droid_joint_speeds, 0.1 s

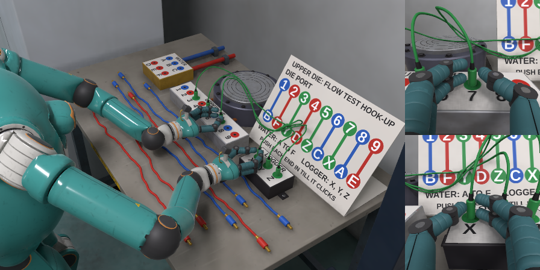R joints 50 60 -67 100 139 53 24, 637 -273 933, 100 3 -2, 3 -100 3, 11, tips 0 -16 145, 12 12 146, -12 12 146. L joints 65 10 -69 74 145 74 2, 634 -64 940, 100 1 -4, 1 -100 -5, 15, tips 0 16 144, 12 -15 146, -12 -16 146. Torso joints 477. Base. Camera -18 -1030 1830, 40 65 -64, 85 -53 0

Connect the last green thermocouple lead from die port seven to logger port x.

[-0.10, 0.12, -0.01, 0.24, 0.00, 0.12, -0.03, 0.84, 0.000, 0.000, 0.000, 0.000, 0.023, -0.002, 0.000, 0.024, -0.002, -0.12, 0.23, 0.01, 0.71, 0.05, 0.35, -0.28, 0.80, 0.000, 0.000, 0.000, 0.000, 0.014, 0.003, 0.000, 0.014, 0.001, 0.004, 0.000, 0.000, 0.00]
